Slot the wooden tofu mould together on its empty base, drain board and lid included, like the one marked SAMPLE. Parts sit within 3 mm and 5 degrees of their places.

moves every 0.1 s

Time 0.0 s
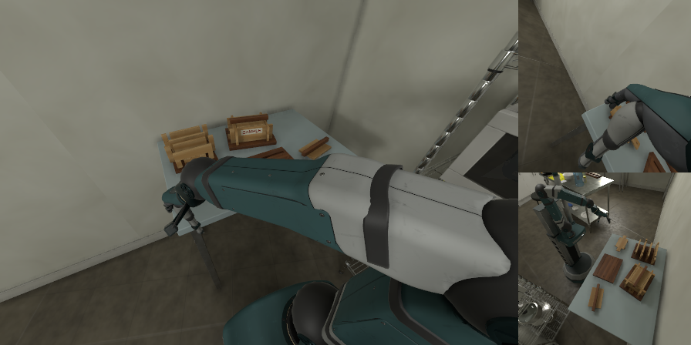C544 R450614326500600499419500559096t515488623i521606624m504606625e545535263 E481544

hold
R500498500
R500493500e500493500
R500485500e500484500
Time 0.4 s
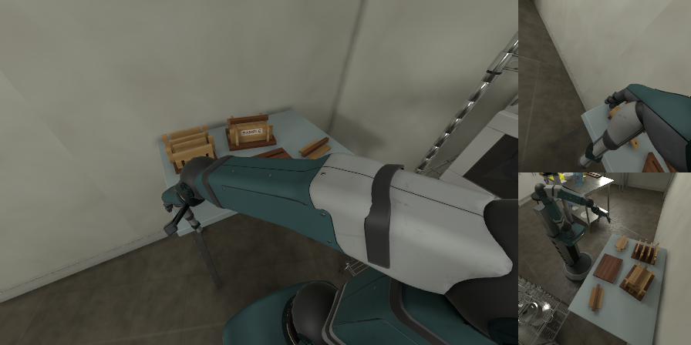C544 R450614326500600499419500558096t515488623i521606624m504606625e545535263 E481544

R500479500e500479500
R500475500e501479499
R500475500e501480499
R500478500e500480500
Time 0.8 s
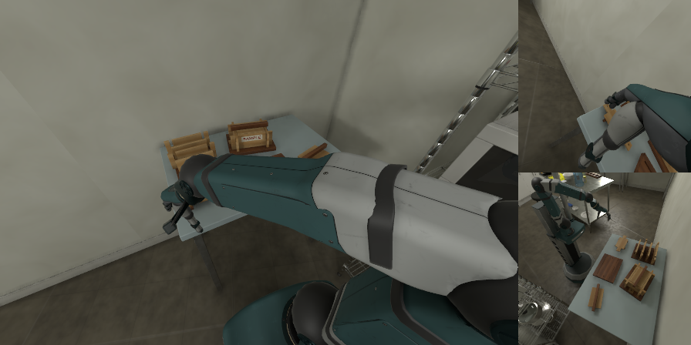C544 R450612326500600499419500558096t515488623i521606624m504606625e545535263 E481544

R500479500e500480500
R500479500e500480500
R500480500e500480500
R500481500e500480500
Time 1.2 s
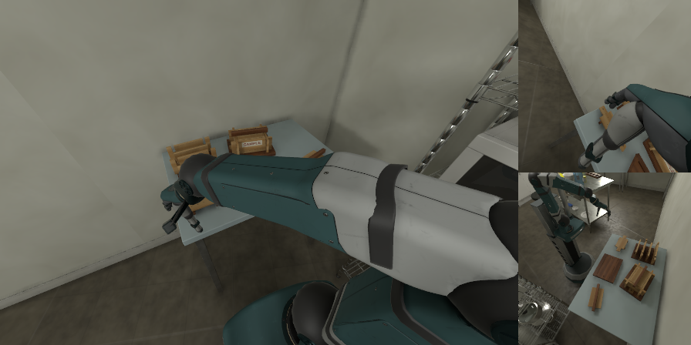C544 R450612326500600499419500558096t515488623i521606624m504606625e545536263 E481544

R500481500e500480500
R501481500e500480500
R501481500e500479500
R500483500e499479501
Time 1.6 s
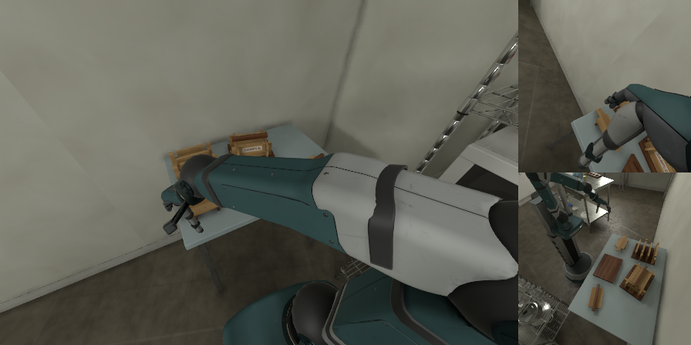C544 R450613326500600499419500559096t515488623i521606624m504606625e545536263 E481544

R500489500e498482501
hold
hold
hold
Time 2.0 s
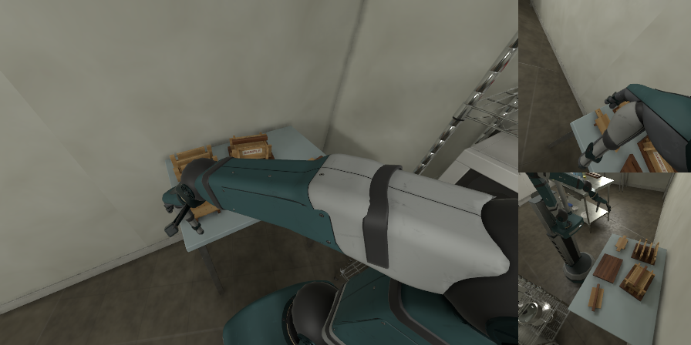C544 R450614326500600499419500558096t515488623i521606624m504606625e545535263 E481544

hold
hold
E503500
E518499
E544499
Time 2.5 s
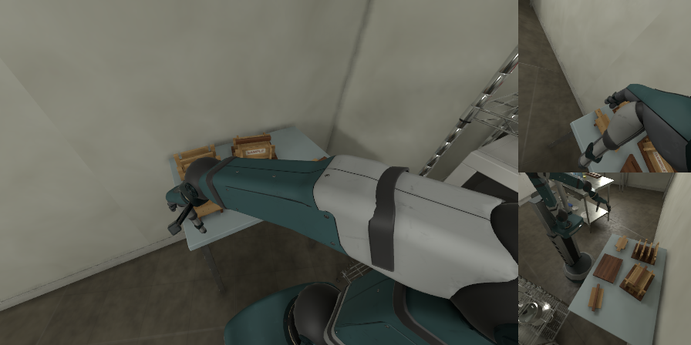C543 R454614327500600499421500562096t515488623i521606624m504606625e546535262 E483544

E576498
E606497
E631496
E648496
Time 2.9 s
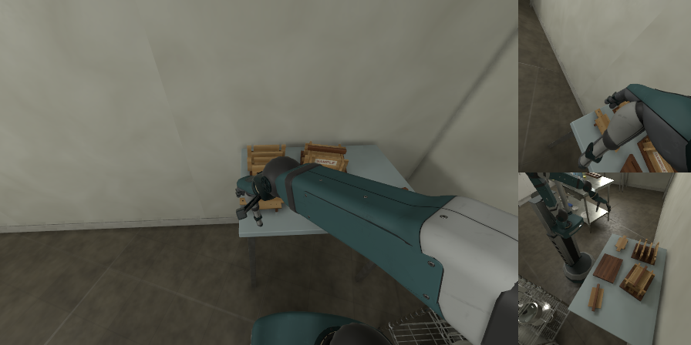C543 R501614338499600500457500590096t515488623i521606624m504606625e555535238 E509543

E657496
E656496
E646496
E627496
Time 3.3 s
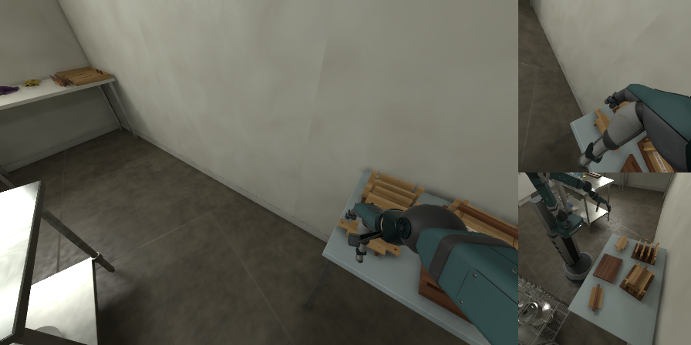C542 R567615314499600500521500598096t515488623i521606624m504606625e548536202 E547542

E601497
E569498
hold
hold
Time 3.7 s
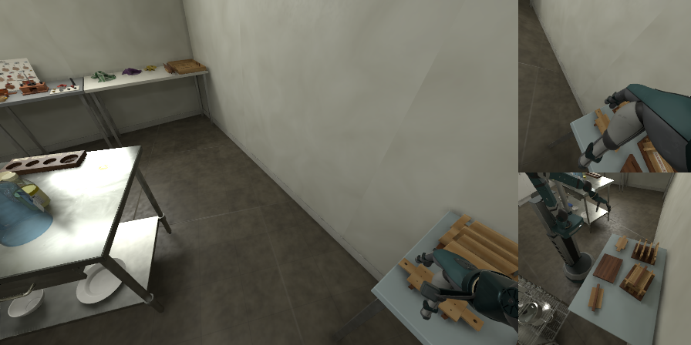C541 R588615291499600500548500587096t515488623i521606624m504606625e538536190 E564541

hold
hold
hold
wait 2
R504501505
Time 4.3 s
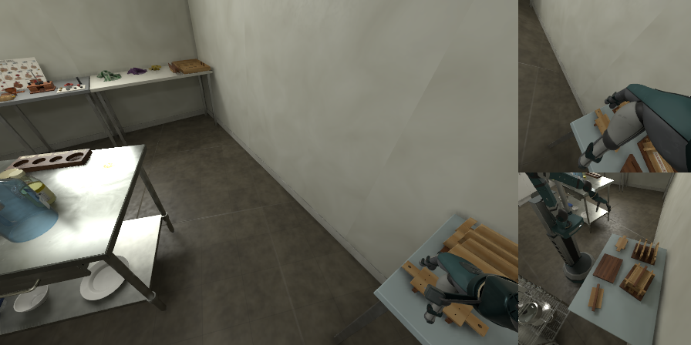C541 R590615290499600500550500587096t515488623i521606624m504606625e537536189 E565541

R508502512501501501500
R514505520501503501500
R519507526501504501500
R523511532502504502500
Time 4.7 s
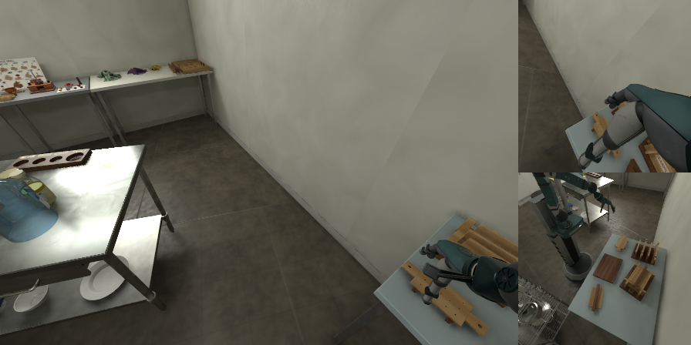C541 R596617299497600502554500584096t515488623i521606624m504606625e542534198 E565541

R526515535502505502500
R525516532502504501500
R521516527502503501500
R517514521502503501500
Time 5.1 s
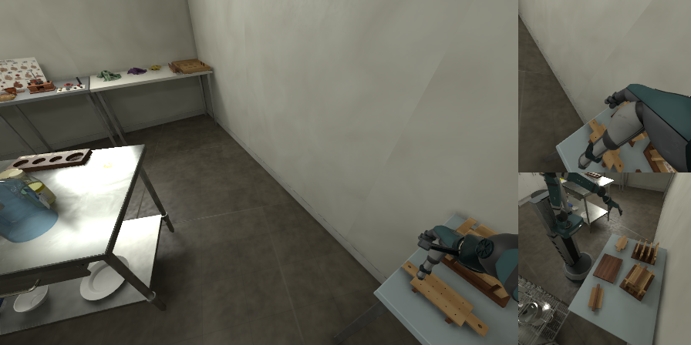C541 R605624311495600503558500581096t515488623i521606624m504606625e552535215 E565541

R514511516502503500500
R509508511
R505505506501501500500
R503502503
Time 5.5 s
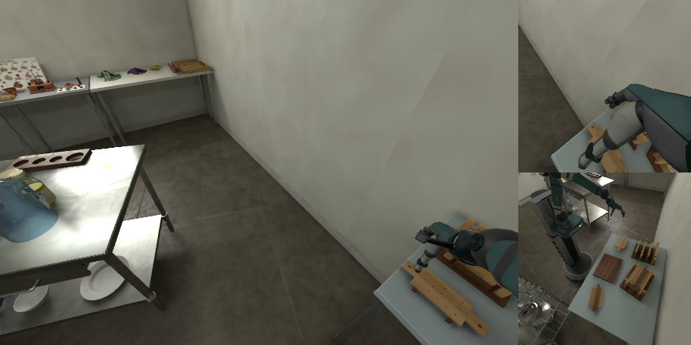C541 R609628317494600505560499580096t515488623i521606624m504606625e556537221 E565541

hold
hold
R500500499
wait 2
B499500498
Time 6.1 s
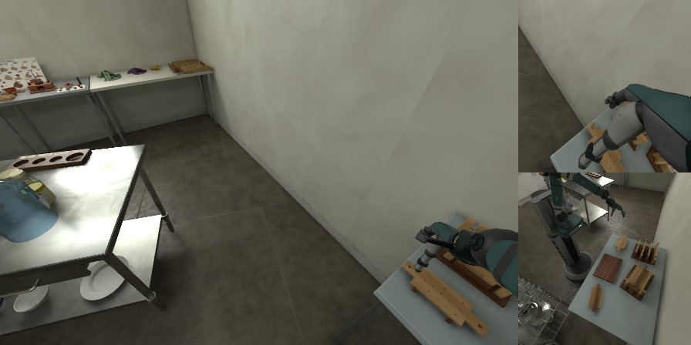C541 R610628317495600505560499580096t515488623i521606624m504606625e556537221 E565541

B497500490
B494500479
B491500469
R500500499 B488500459
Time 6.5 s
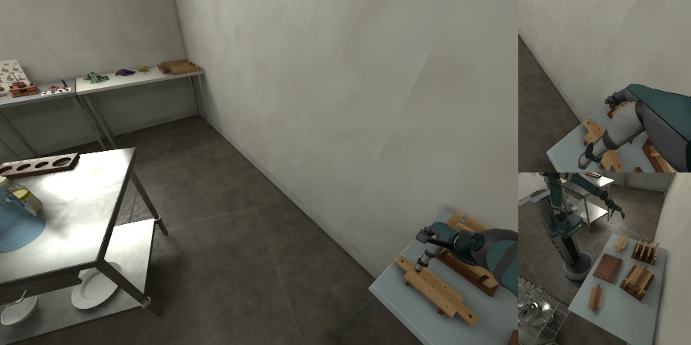C541 R610628317495600505560499580096t515488623i521606624m504606625e556537221 E565541

B485501449
R501500499 B482501441
B480501435
B478501430
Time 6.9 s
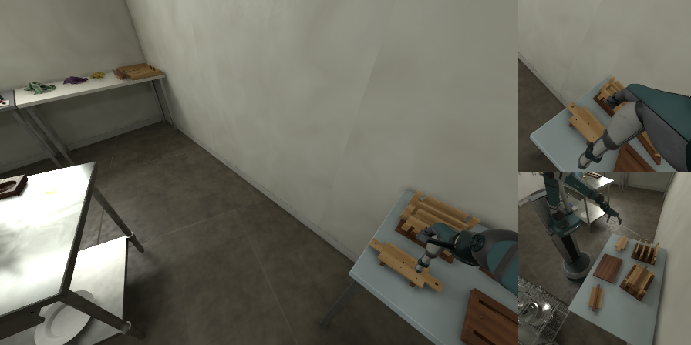C541 R610628317495600505561499580096t515488623i521606624m504606625e556537220 E565541

B477502425
B476502422
B476502421
B476502422
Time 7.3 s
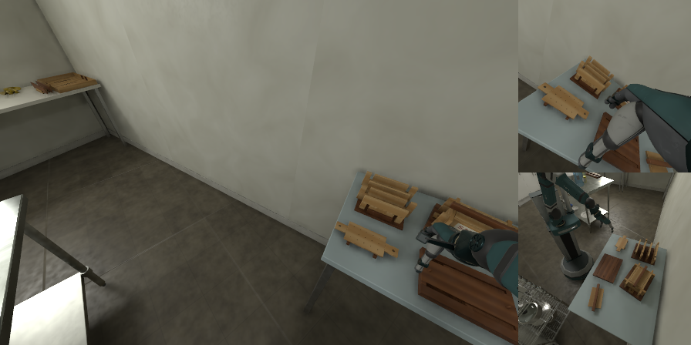C541 R610628317495600505561499580096t515488623i521606624m504606625e556537220 E565541

B476502423
B477502426
B479502431
B481501437
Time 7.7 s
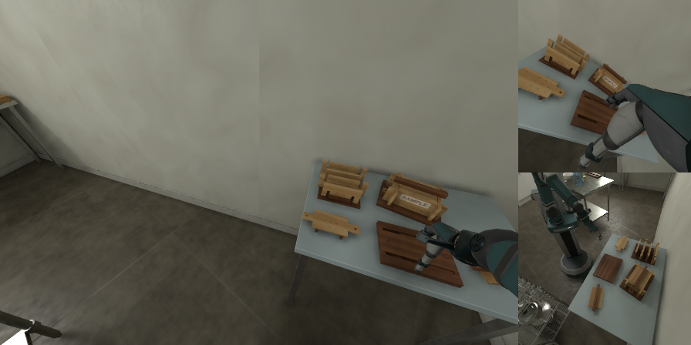C541 R610628317495600505561499580096t515488623i521606624m504606625e557537222 E565541

B483501445
B485501452
B488501461
R500500500 B491501471
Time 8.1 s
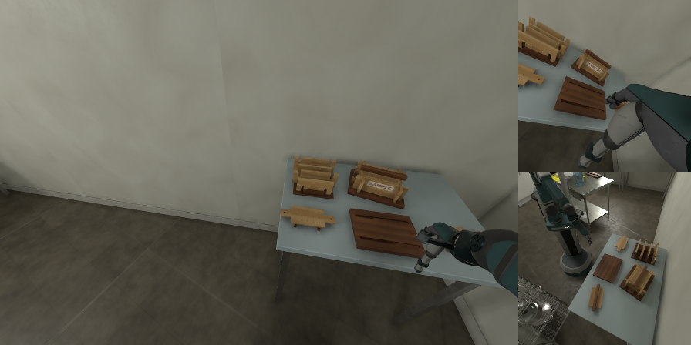C541 R610628317495600505561499580096t515488623i521606624m504606625e557537222 E565541

B495501481
B498500492
R500500501
hold
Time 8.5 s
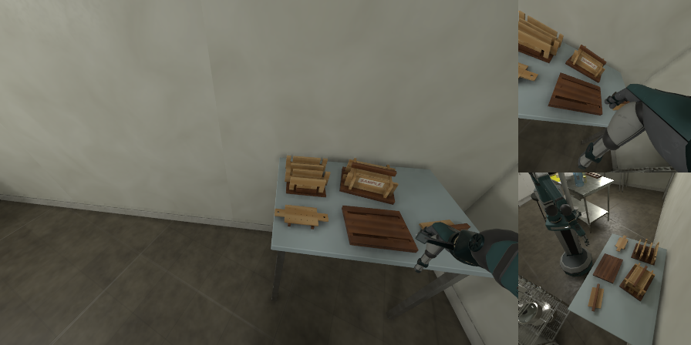C541 R610628317495600505560499580096t515488623i521606624m504606625e556537221 E565541

hold
hold
R494502506500498500500
R487504512500496500500
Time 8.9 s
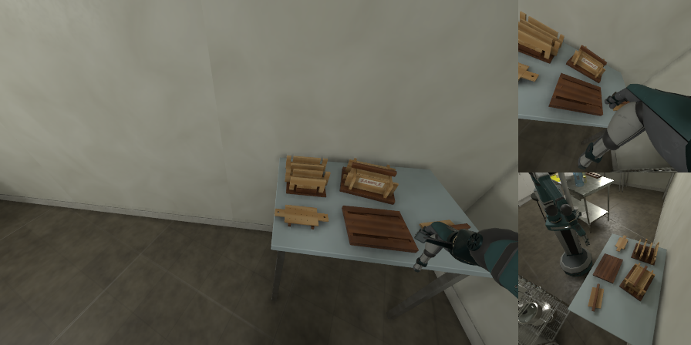C541 R609628317495600505560499580096t515488623i521606624m504606625e557537222 E565541

R480506519500494500500
R475507525500493500500
R469509532500492500500
R465511537501491500500
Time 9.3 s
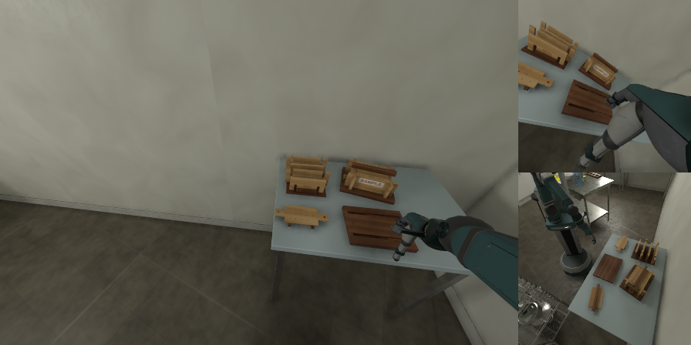C541 R599631328494600504551499586096t515488623i521606624m504606625e557539228 E565541

R463512540501490500500
R462511541500490500500
R461511541500491501500
R461512542501491501500
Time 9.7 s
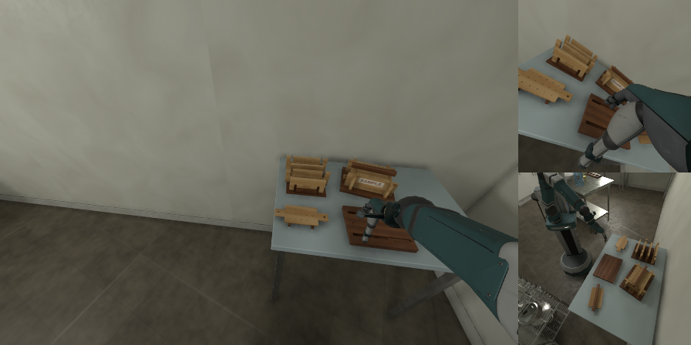C541 R583636345493600503538500593096t515488623i521606624m504606625e557543241 E565541

R462512542501492500500
R462512541501492500500
R462512541501492500500
R462512541501493500500
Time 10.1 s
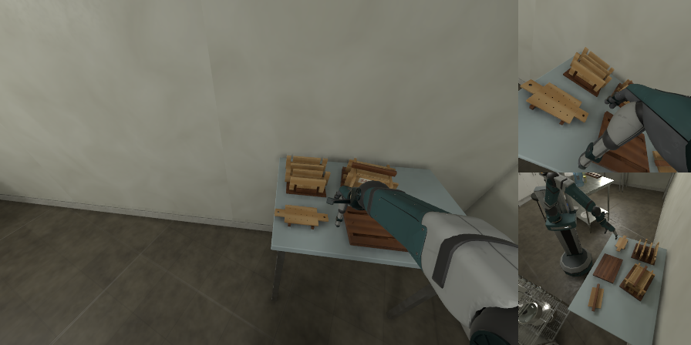C541 R568641363493600502526500597096t515488623i521606624m504606625e554551254 E565541

R462513541501493500500
R463515540501493500500
R464518538501494500500
R467523535501495500500
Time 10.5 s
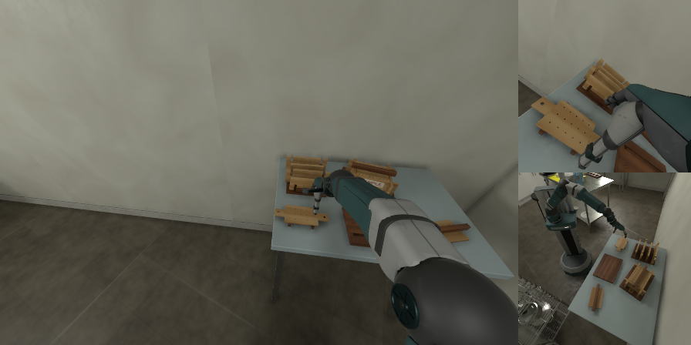C541 R554647378493600502517500599096t515488623i521606624m504606625e550564268 E565541

R479531522501497500500
R492537509
R498534501
R499527499
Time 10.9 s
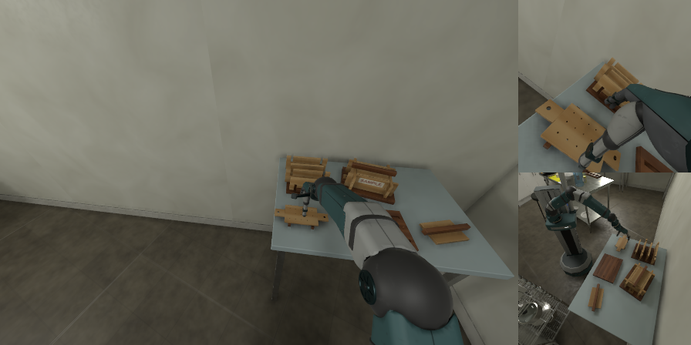C541 R547662386493600502513499599096t515488623i521606624m504606625e548574276 E565541

R499519500
R500511500
R501505500500500500500
hold
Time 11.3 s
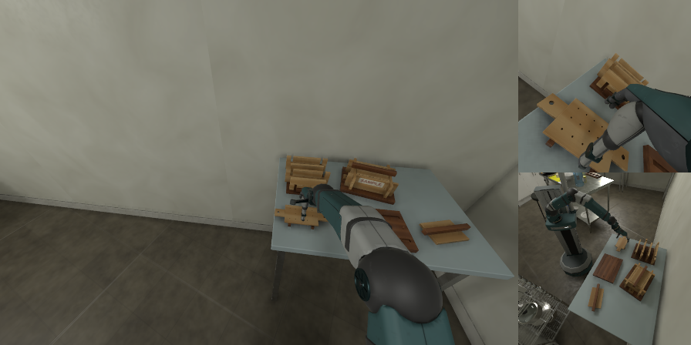C541 R547668386493600502513499599096t515488623i521606624m504606625e548576277 E565541

R500500500
hold
hold
R500505499
R500511499
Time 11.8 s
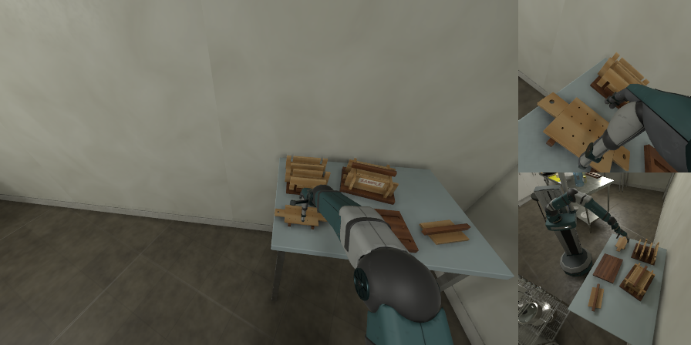C541 R547669386493600502513499599096t515488623i521606624m504606625e548577278 E565541

R500516500
R500519500
R501520499
R501518500
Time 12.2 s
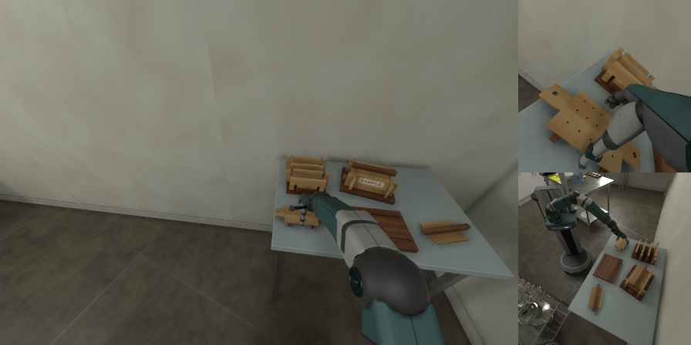C541 R547678386493600502513499599096t515488623i521606624m504606625e548581280 E565541

R500513500
R500508500
hold
R500501499
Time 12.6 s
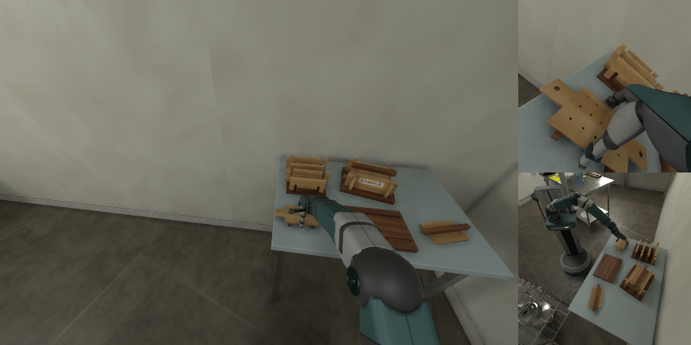C541 R547681386493600502513499599096t515488623i521606624m504606625e548583281 E565541

hold
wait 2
Rt500505501i500495501m500495500
hold
Ri500493501m500495500
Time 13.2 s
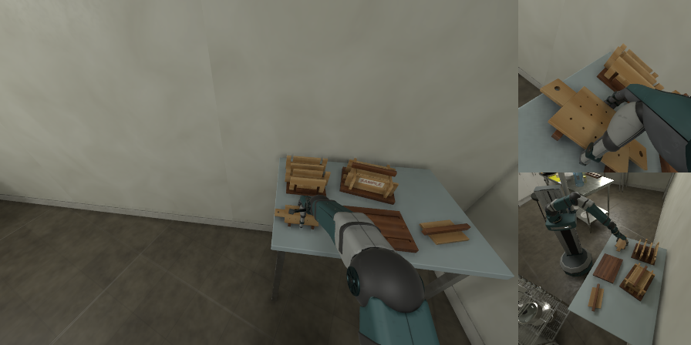C541 R547681386493600502513499599095t515491624i521601625m504602625e548583281 E565541

Ri500499500m500495500
Rt500504501i500499500m500499500
Rt500510502i500496501m500499500
Rt500516503i500491502m500498501
Rt500518503i500489503m500495501
Ri499489502
Ri499488502m500493500
hold
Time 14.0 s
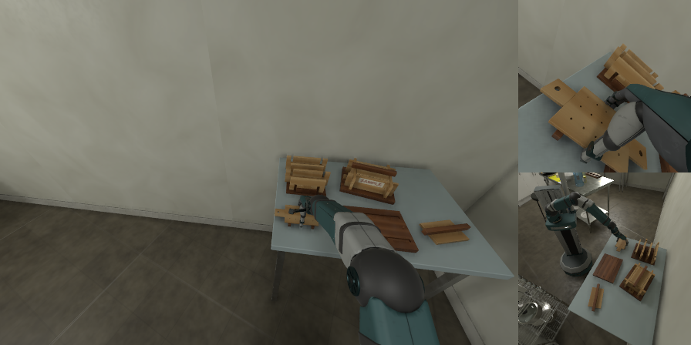C541 R547681386493600502513499599092t515494625i521601625m504601626e548583281 E565541

Rt501516502m500494500
hold
R500497500
R500491500
R500481500
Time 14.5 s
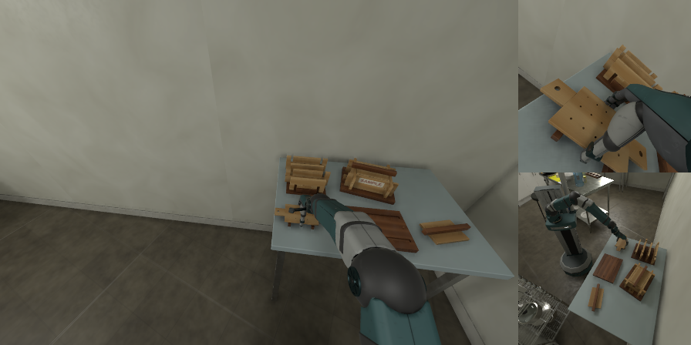C541 R547679386493600502513499599092t515494624i521600625m504600625e548582280 E565541

R500471500
R500463500
R501457500
R501456499500501500500
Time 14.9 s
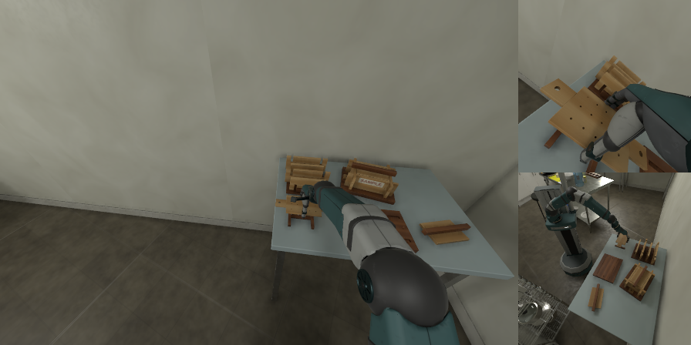C541 R547664386493600502513499599092t515494624i521600625m504600625e548575276 E565541

R500460499
R499467500500500500500
R499473500
R500480500
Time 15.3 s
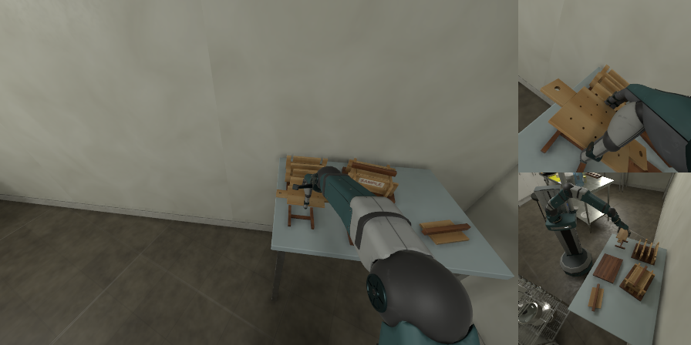C541 R547648386492600503514499599092t515494624i521600625m504600625e548569272 E565541

R500487500
R500492500
hold
hold
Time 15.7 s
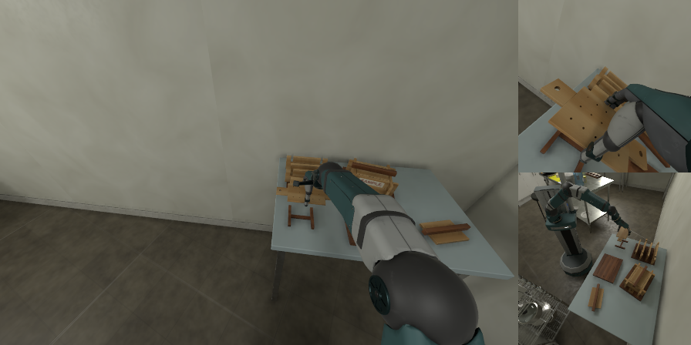C541 R547646386492600502514499599092t515494624i521600625m504600625e548568271 E565541

hold
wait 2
B502500500
B510500499
B521500497
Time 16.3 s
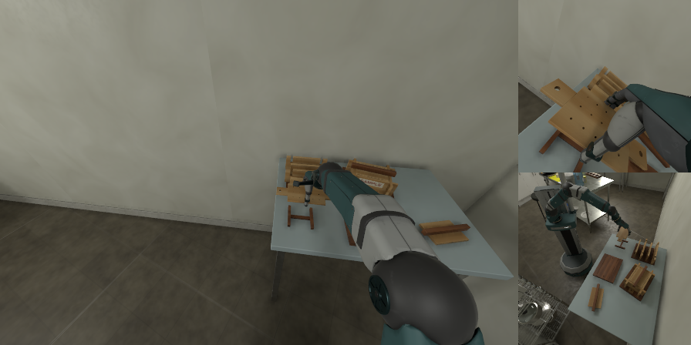C541 R547646386493600502514499599092t515494624i521600625m504600625e549568272 E565541

B532500495
B542500493
B550500492
B557499492
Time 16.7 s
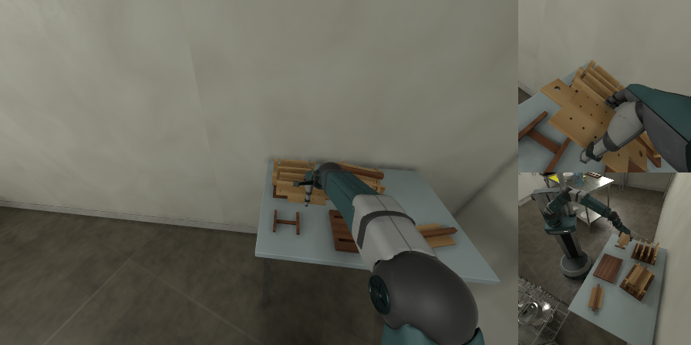C541 R547646386492600502514499599092t515494624i521600625m504600625e548568272 E565541

B562499491
B566499492
B566499491
B566499491
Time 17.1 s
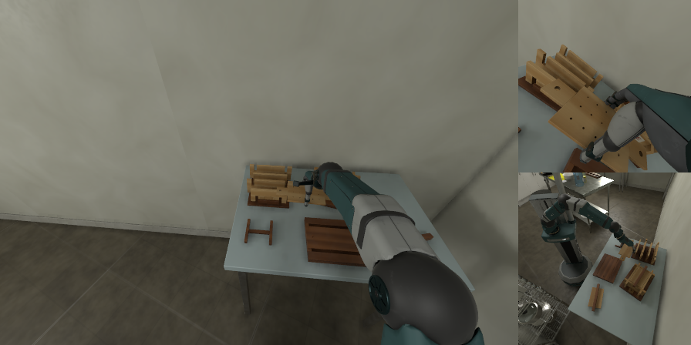C541 R547646386492600502514499599092t515494624i521600625m504600625e548568271 E565541

Rt499516502i500489502 B564500492
B559500493
B553500492
B545500493
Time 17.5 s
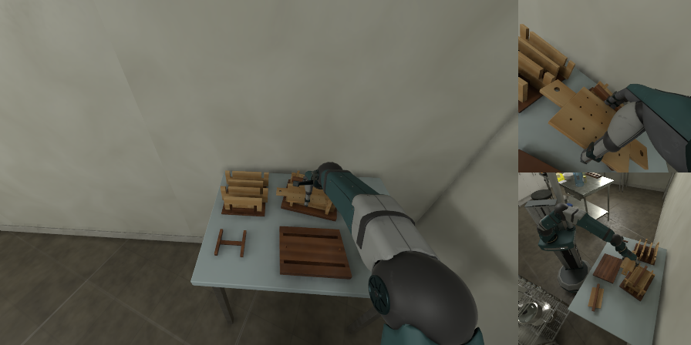C541 R546646386492600502514499599092t514494624i521600625m504600625e547568271 E565541

B537500494
B526500495
B515500498
hold
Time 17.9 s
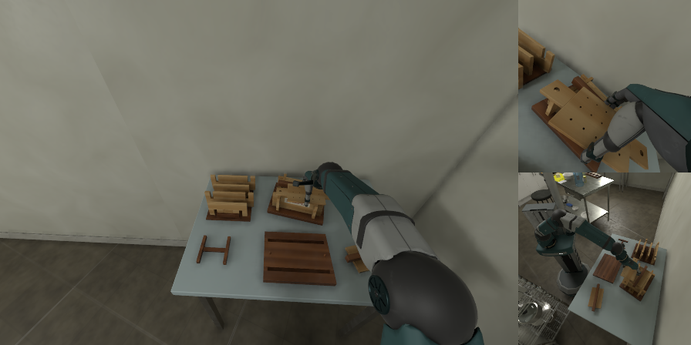C541 R546646386492600502514499599092t514494624i521600625m504600625e547568271 E565541

Rt501516502
hold
hold
hold
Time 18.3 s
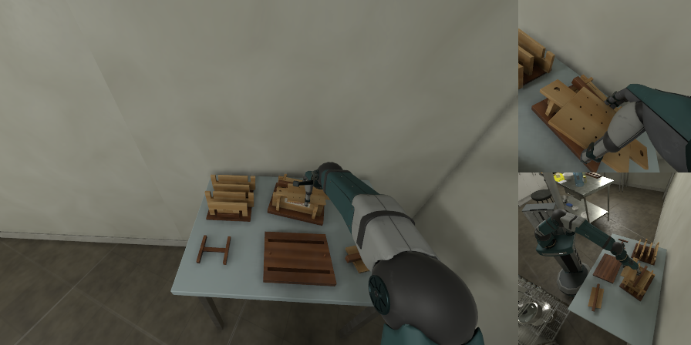C541 R547646386492600502514499599092t514494624i521600625m504600625e548568271 E565541

hold
R498499492
R496499483
R494498474500499500500
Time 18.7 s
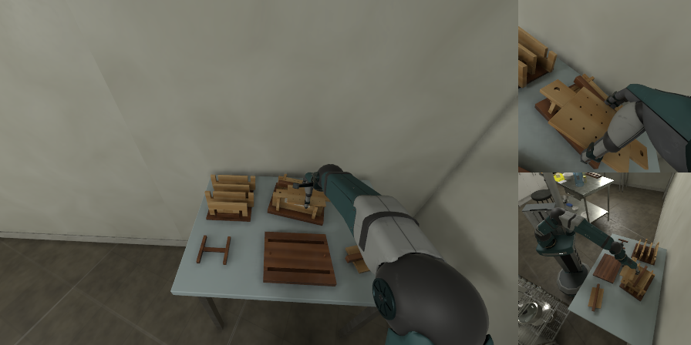C541 R546646383492600502513499599092t514494624i521600625m504600625e547564269 E565541

R492498468t502516503
R491499460500498500500
R489499453499498500500
R488500450499498500500
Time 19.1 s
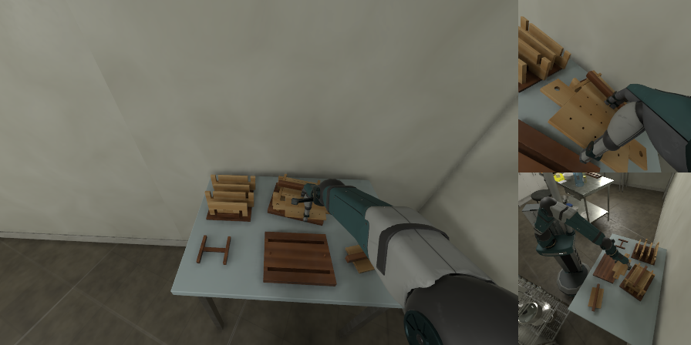C541 R542645366492600503511498599092t516493625i521600625m504600625e546553257 E565541

R487502449499497500500
R487506450499497500500
R488512453499497500500
R491525466
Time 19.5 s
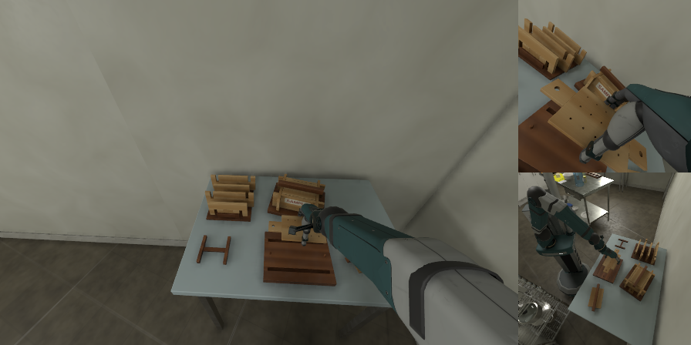C541 R537648345492600503507498600092t516493625i521600625m504600625e545544244 E565541

R494538480
R497542492
R499539497499499500500
R500531499
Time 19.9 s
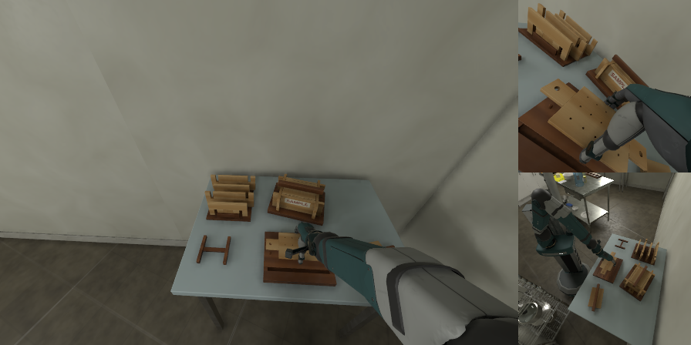C541 R535665339492600501506499600092t516493625i521600625m504600625e544548250 E565541

R500524500500500500500
R500517500t500516502
R500510500
R500505499
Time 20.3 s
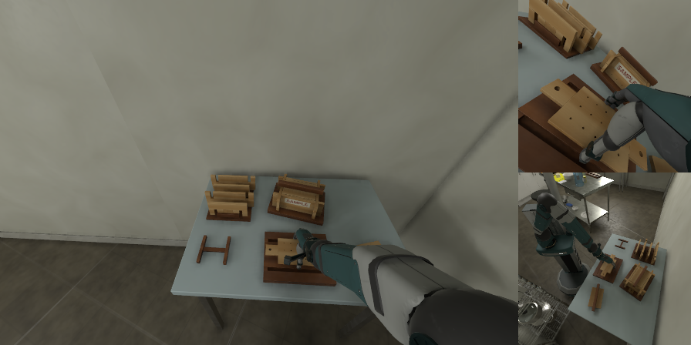C541 R535673339492600501506499600092t516493624i521600625m504600625e544552255 E565541

hold
hold
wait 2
R501502501500499499500
R502504502
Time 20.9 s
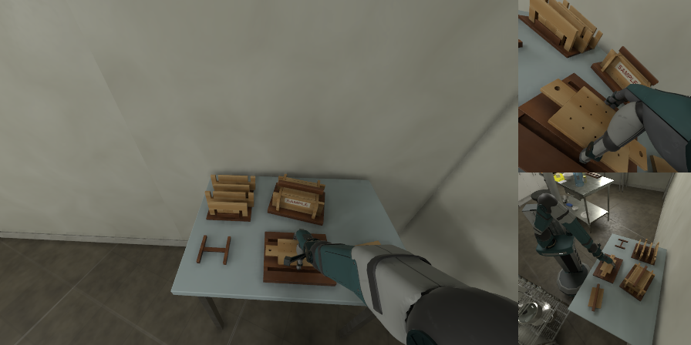C541 R535673339493600501506499600092t516493624i521600625m504600625e544552256 E565541

R502505501
R501505500
R500505500t499516502
R500505500
